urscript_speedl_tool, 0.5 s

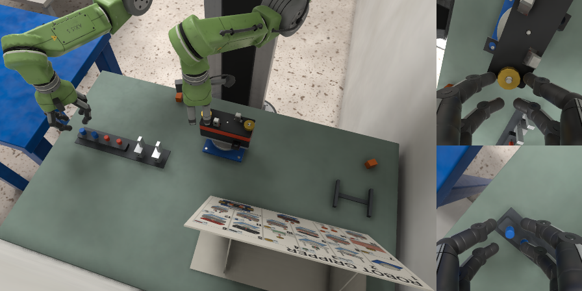R -415 723 485, 0 100 0, 88 0 47, 29, tips 19 -23 146, 18 22 146, -18 22 147, -18 -23 147. L -54 676 469, 0 100 0, 9 0 -100, 34, tips 19 25 147, 18 -25 147, -18 -14 144, -18 14 144. Base. Camera 1603, 0 88 48, 100 1 0

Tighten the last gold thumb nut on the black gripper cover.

speedl(in_tool([0.000, 0.000, 0.000, 0.00, 0.00, 0.00]), a=5) # right
rq_move(196) # right
set_thumb([0.000, 0.000, 0.000]) # right
set_index([0.000, 0.000, 0.000]) # right
set_middle([0.000, 0.000, 0.000]) # right
set_ring([0.000, 0.000, 0.000]) # right
speedl(in_tool([0.000, 0.002, 0.000, 0.00, 0.01, -0.05]), a=5) # left
rq_move(186) # left
set_thumb([-0.002, -0.011, 0.000]) # left
set_index([0.000, 0.011, 0.002]) # left
set_middle([0.000, 0.001, 0.004]) # left
set_ring([0.000, -0.004, 0.002]) # left
set_base([0.000, 0.000, 0.000])
